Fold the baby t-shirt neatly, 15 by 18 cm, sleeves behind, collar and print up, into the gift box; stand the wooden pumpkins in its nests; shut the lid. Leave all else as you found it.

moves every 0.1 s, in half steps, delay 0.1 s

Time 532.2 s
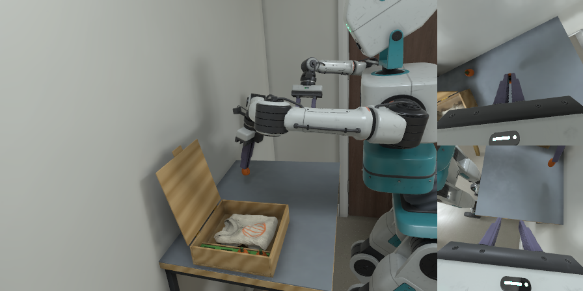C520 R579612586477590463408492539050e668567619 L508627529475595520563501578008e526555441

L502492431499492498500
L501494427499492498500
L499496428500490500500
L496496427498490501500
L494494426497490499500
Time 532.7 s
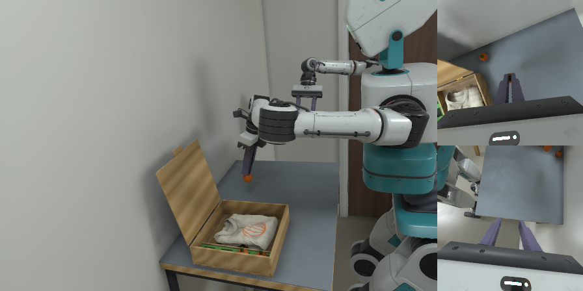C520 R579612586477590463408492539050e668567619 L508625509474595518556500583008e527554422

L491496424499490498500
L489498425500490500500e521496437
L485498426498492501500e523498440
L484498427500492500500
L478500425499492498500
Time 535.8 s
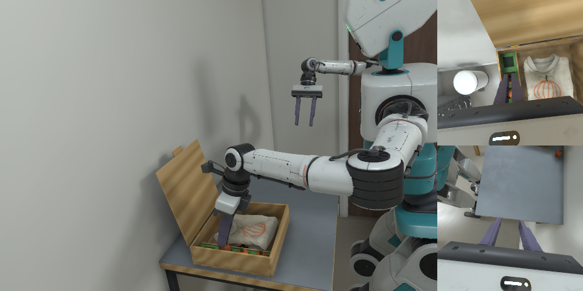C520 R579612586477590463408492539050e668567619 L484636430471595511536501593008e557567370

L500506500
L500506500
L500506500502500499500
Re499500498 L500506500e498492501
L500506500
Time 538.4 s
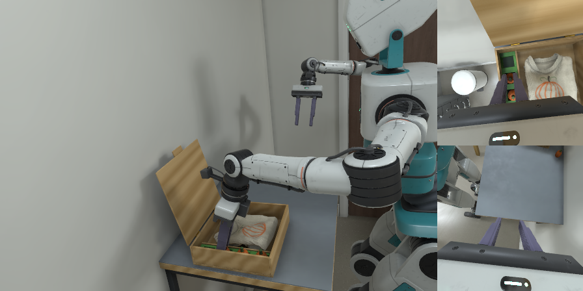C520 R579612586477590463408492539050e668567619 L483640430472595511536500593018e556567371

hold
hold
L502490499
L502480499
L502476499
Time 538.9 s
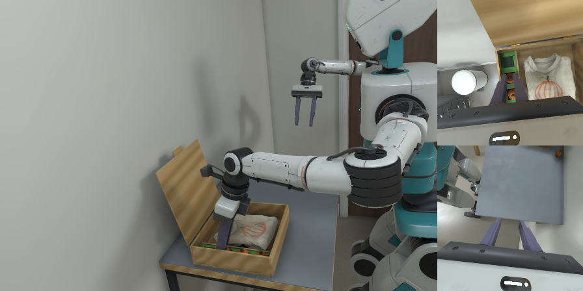C520 R579612586477590463408492539050e668567619 L483638430472595511536500593018e556567371

L502476499
L502478499
L501480502501498502503
L505480509
L508478516501498502500
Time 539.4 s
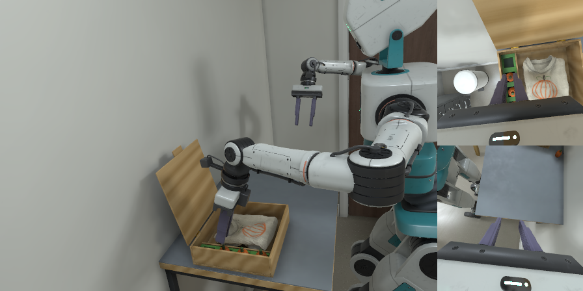C520 R579612586477590463408492539050e668567619 L484631430471595511535500594018e557566370

L510478528501496502500
L516480537501494502500
L519484544501492504500
L519488546501492504500
L521492550501492504500
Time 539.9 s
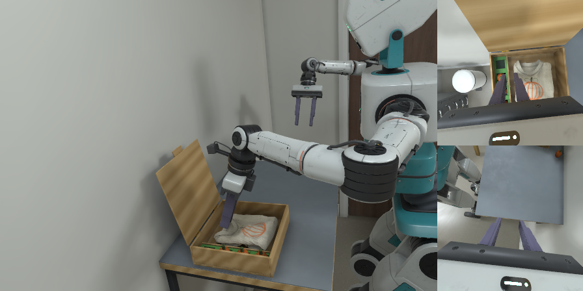C520 R579612586477590463408492539050e668567619 L488626440467594510530500595021e555565372

L520496554501490504503
L521498563501490504500e466482534
L521498569501488504500
L523496575501488504500
L522498577501488504500
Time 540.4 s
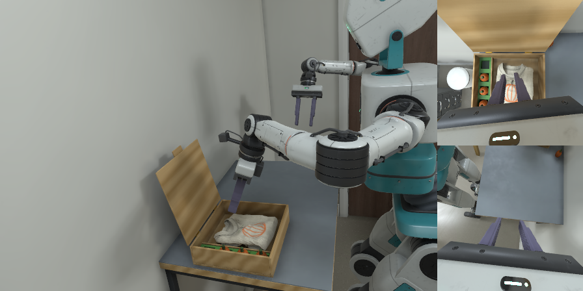C520 R579612586477590463408492539050e668567619 L494625457463593507520500598024e547561380

L521498580501486504500
L519498578500486506500e453478579
L515498575502486506500e460478577
L511498570501486504500
L509500565501486504500
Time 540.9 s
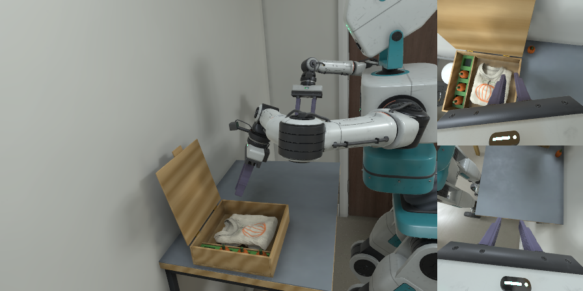C520 R579612586477590464408492539050e668567619 L499624478458591503507500600024e534556400

L505500558501486504500
L498502552501488504500
L492504548501488502500
L486506548501486502500
L480506548500486504500
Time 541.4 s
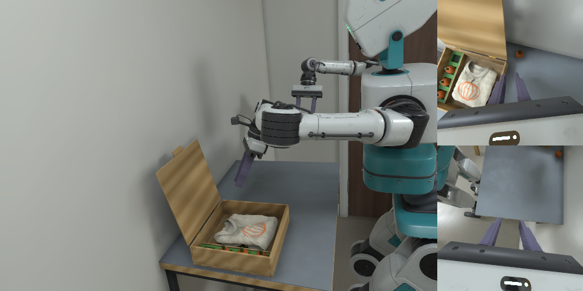C520 R579612586477590464408492539050e668567619 L499625494455589497494500600024e528555419

L477508547500488504500
L475512541501488502500
L472512534501492502500
L473510525501496502500
L475510518
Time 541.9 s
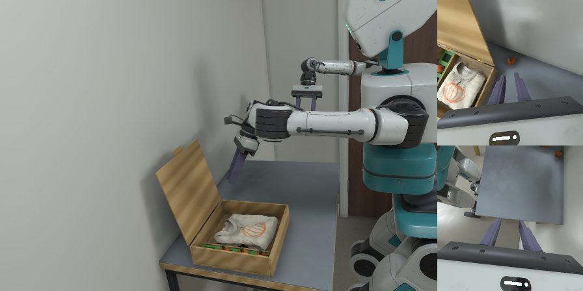C520 R579612586477590464408492539050e668567619 L492628505454588492483500599024e526557435

L475510514e500502513
L476512509e500502513
L475512507
L474514503
L475516501
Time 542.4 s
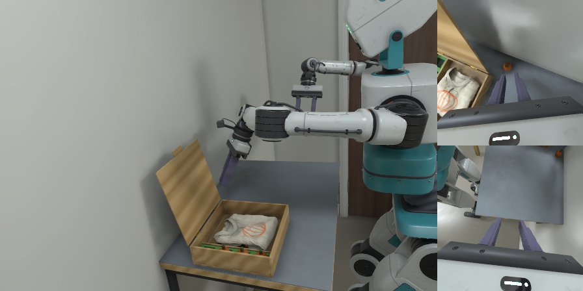C520 R579612586477590463408492539050e668567619 L485631508454588492483500599024e526558440

L477516500
L475516496
L475516490
L474518486
L474518482
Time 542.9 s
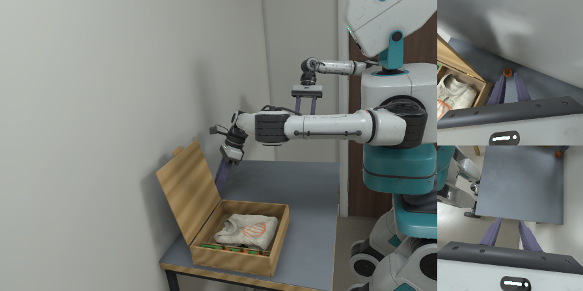C520 R579612586477590463408492539050e668567619 L478636507454588492483500599024e526561440

L475518479
L484510485
hold
hold
hold
L497508499
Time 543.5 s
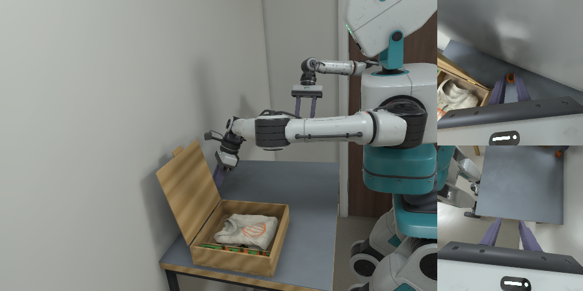C520 R579612586477590463408492539050e668567619 L474638503454588492483500599024e525563438

L496516500500498500500
L496518500
L496514500500500500497
L496512500
L496510501500500500496
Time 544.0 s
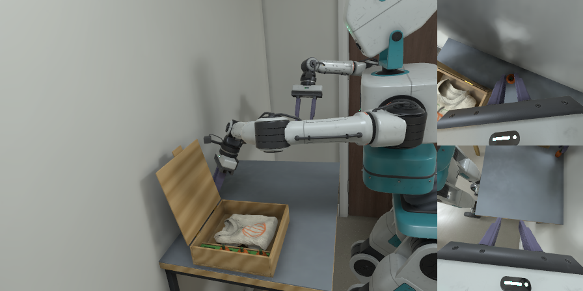C520 R579612586477590463408492539050e668567619 L473642503454588492482500598024e525565438

L498506501
L500504500
L500502500500500500496
hold
hold
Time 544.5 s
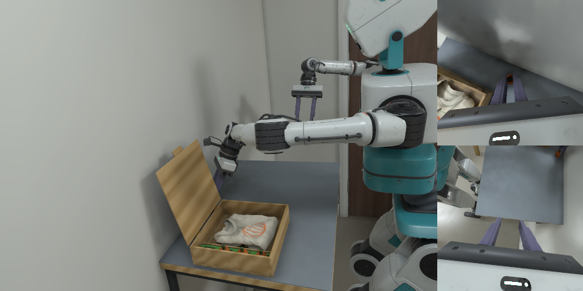C520 R579612586477590463408492539050e668567619 L472644503454588492482500598016e525566439

L500500500500500500495
hold
hold
L500500500500500500497
hold
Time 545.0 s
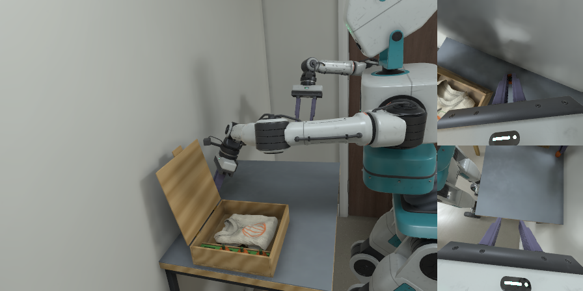C520 R579612586477590463408492539050e668567619 L472643503454588492482500598011e525566439

hold
hold
L498502501500500500497
L498502501500500500504
L500502500
hold
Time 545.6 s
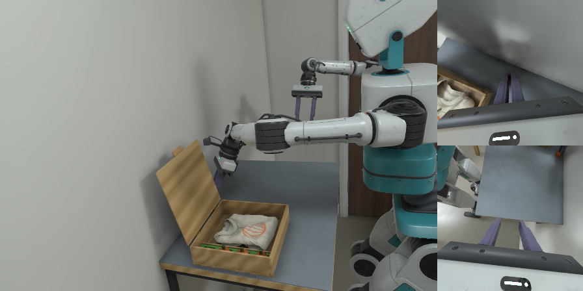C520 R579612586477590463408492539050e668567619 L472643503454588492482500598008e525566439

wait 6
L502496499
L502492499
L501488502
L503488503500502500500
L505488502
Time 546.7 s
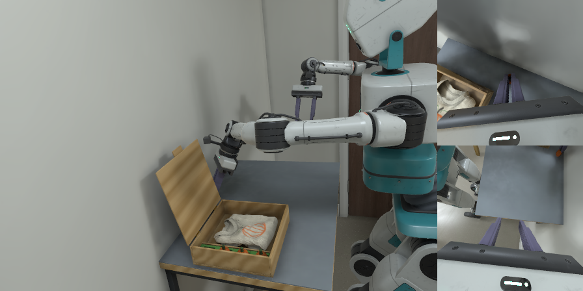C520 R579612586477590463408492539050e668567619 L473642503454588492482500598008e525565439

L507488502
L510486503
L512482504
L515480505
L519480506
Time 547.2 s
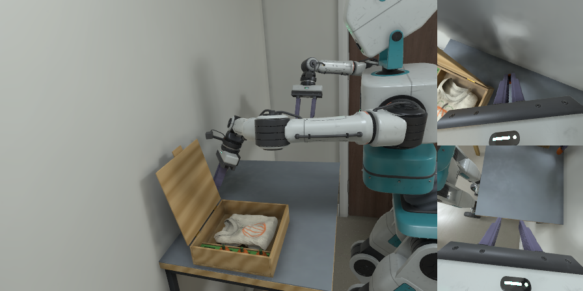C520 R579612586477590463408492539050e668567619 L475637504454588492483500599008e525563438

L524480506
L526478505
L527476505
L527478505
L529480502
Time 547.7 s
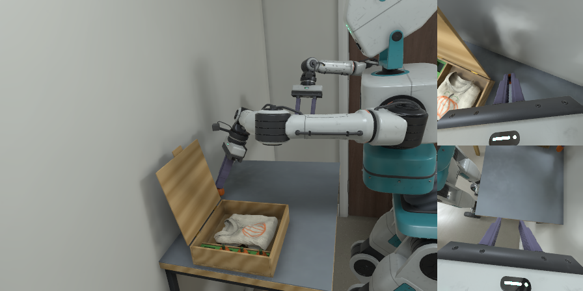C520 R579612586477590463408492539050e668567619 L482631506454588492483500599008e526560438

L528482500
L526484497e502482495
L523486494
L521488488
L521490482499502498500
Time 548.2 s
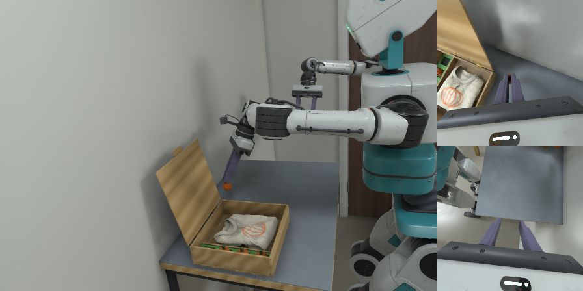C520 R579612586477590463408492539050e668567619 L489627505453588492483500599008e526556436

L520490473499506498500
L517490466500508500500
L515492460500510500500
L513492455497512499500
L508494452497512499500
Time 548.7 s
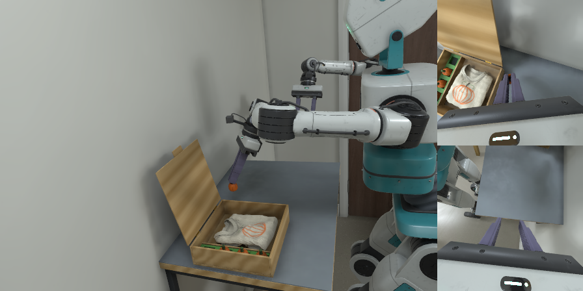C520 R579612586477590463408492539050e668567619 L494624496453588496490500600008e527554426

L504494454500512500500
L498496454500512500500
L492498456500512500500
L487500454499512498500
L481500449499514498500
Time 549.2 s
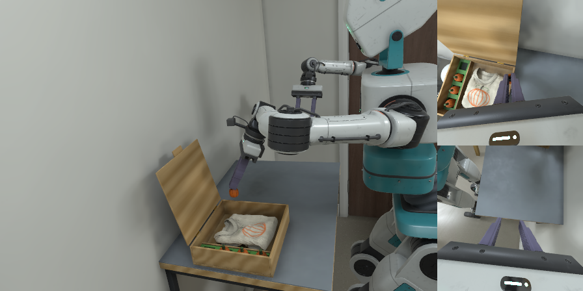C520 R579612586477590463408492539050e668567619 L494623483453588501502500600008e530555409

L475500443500514500500e529506434
L471500434501514502500e537508427
L469502428500516500500e541514427
L466502425498518501500
L465502423498516501500
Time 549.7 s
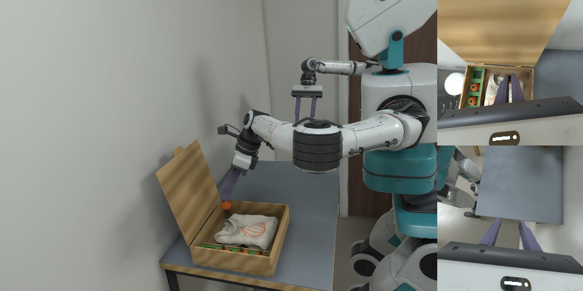C520 R579612586477590463408492539050e668567619 L486623465454588508517500599008e539558390

L466502425500516500500
L466502427500516500500
L470502430500514500500
L473504440498512501500
L477504449498510501500
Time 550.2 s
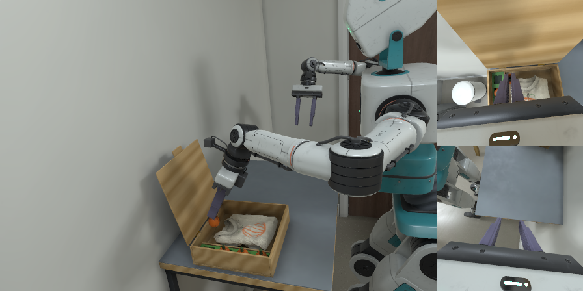C520 R579612586477590463408492539050e668567619 L477624445456588515531500595008e551563376

L481504460500506500500
L485504471500504500500
L490506480
L493510488
L495516491
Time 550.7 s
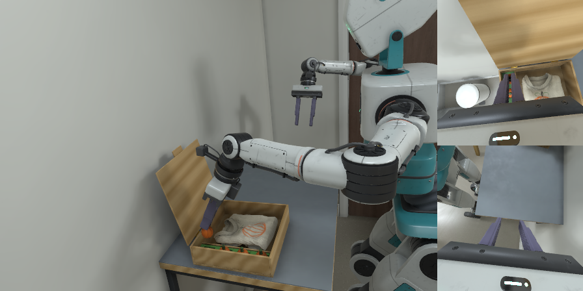C520 R579612586477590463408492539050e668567619 L473625436456588516536500593008e555565372

L495522493
L496526495
L497528497
L497530497
L497530499
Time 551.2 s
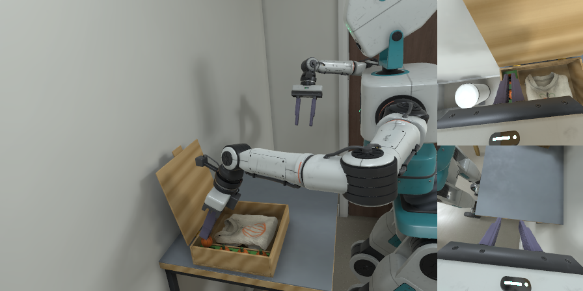C520 R579612586477590463408492539050e668567619 L472632435456589516536501593008e555566372

L499518498
L500506500
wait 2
L500502500
L500504500
L500506500
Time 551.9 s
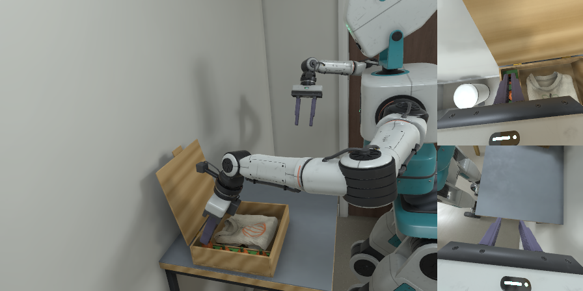C520 R579612586477590463408492539050e668567619 L472636435456588516536501593008e555567372

L500506500
L500506500
L500504500503500501500
L500504500
L500506500
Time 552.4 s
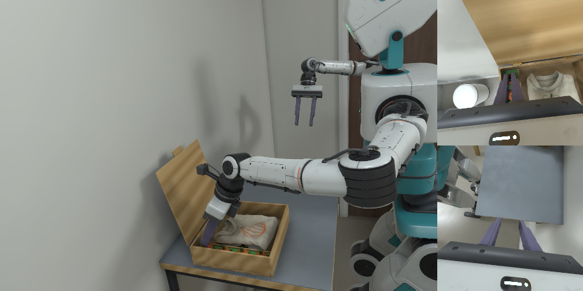C520 R579612586477590463408492539050e668567619 L472637435456588517536500593008e555567372

L500506500
L500506500
L500504500
L498504501
hold
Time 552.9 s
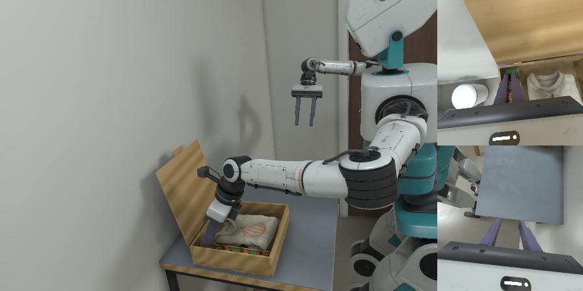C520 R579612586477590463408492539050e668567619 L472639435456588517536500593008e555568372

L500502500
hold
hold
L500500500500500500511
hold
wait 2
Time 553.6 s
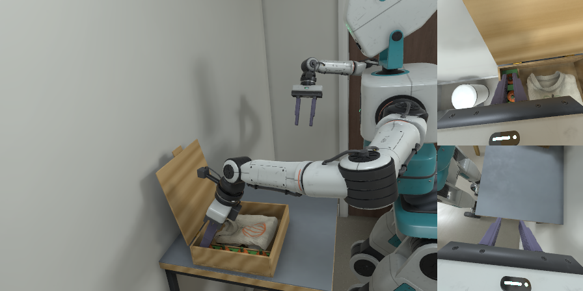C520 R579612586477590463408492539050e668567619 L472639435456588517536500593019e555568372

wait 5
L500498500
L500496500
hold
hold
hold
R500496500 L500496500e499490503
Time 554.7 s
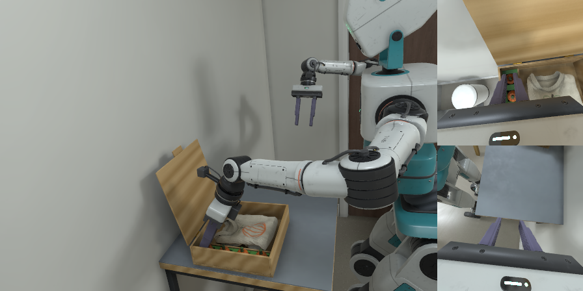C520 R579612586477590463408492539050e668567619 L472639435456588517536500593019e555568372

R500484500e502480499 L500484500e498476501
R500468500e502466499 L500466500e500462500
R500454500e500454500 L502456499e500454500
R500446500e500452500 L500448500e500452500
R500448500e498454501 L500448500e500456500
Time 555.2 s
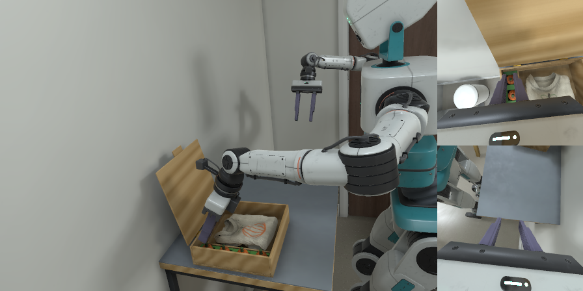C520 R579605586477590463408492539050e668560619 L472632435456588517536500593019e555560372

R500456500e500456500 L500454500e500456500
R500466500e502458499 L502468499e498456501
R500484500e502476499 L500484500
R500496500 L500496500
hold
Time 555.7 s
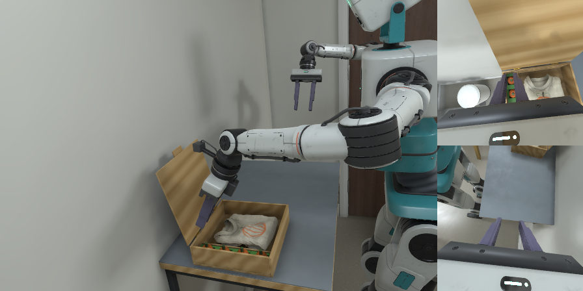C520 R580594586477590463408492539050e668549619 L472621435456588517536500593019e555549372

hold
hold
hold
L498500501
L494500502 B498500500
L491500503 B496500500
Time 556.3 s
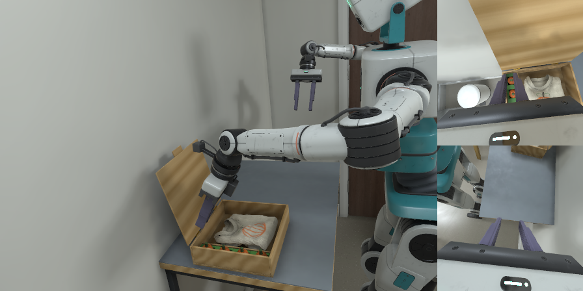C520 R579594586477590463408492539050e668549619 L471621435456588517536500593019e555549372

L489498506 B494500500
L488498507 B492500500
L483500506 B491500500
L482500509 B489500500
L478500510 B488500500
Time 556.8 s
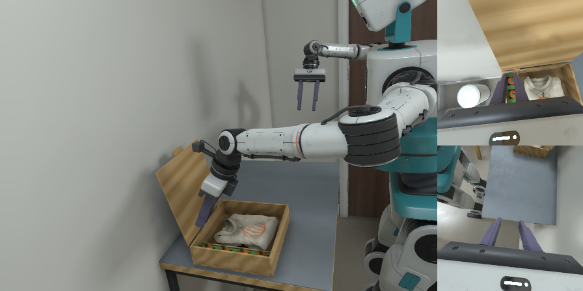C520 R583594584477590463408492539050e671549618 L471621435456588517536500593019e555549373

L476500511 B487500500
L474500512 B486500500
L473500512 B485500500
L472498510 B485500500
L473498512 B485500500
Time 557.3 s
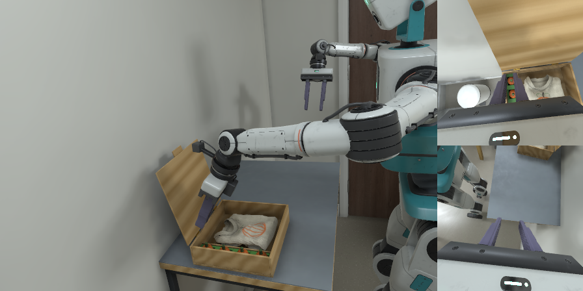C520 R590594581477590463408492539050e678549615 L471621435456588517536500593019e557548375

L471500513 B484500500
L471500513 B484500500
L473498512 B485500500
L473500512 B486500500
L474502512 B486500500
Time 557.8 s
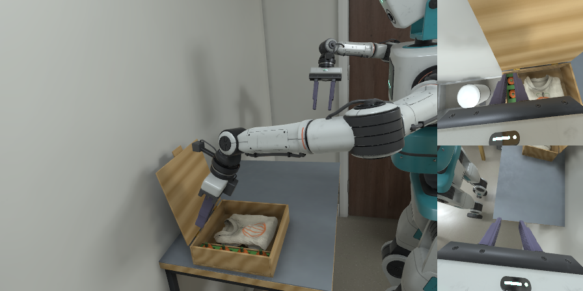C520 R598594578477590463408492539050e686549611 L471621435456588517536500593019e559548378

L476500511 B487500500
L478498508 B488500500
L479500508 B489500500
L482500509e486496520 B490500500
L485500506e489494517 B492500500
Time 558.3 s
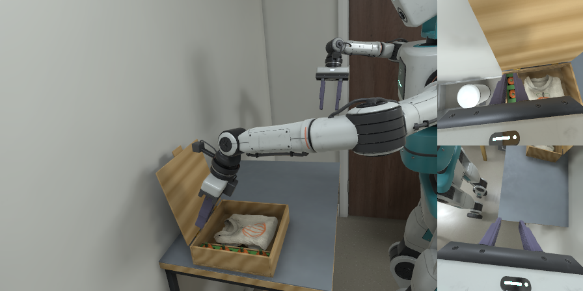C520 R604594575477590463408492539050e692549609 L471621435456588517536500593019e562548381

L489498506 B494500500
L493500503 B496500500
hold
hold
hold
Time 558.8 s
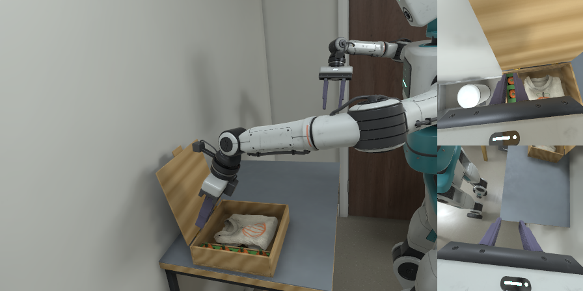C520 R607594574477590463408492539050e695550607 L471621435456588517536500593019e563548382

L501486504500500500504
L503472507501500502508
L502466510
L500466513501500502513
L501466515
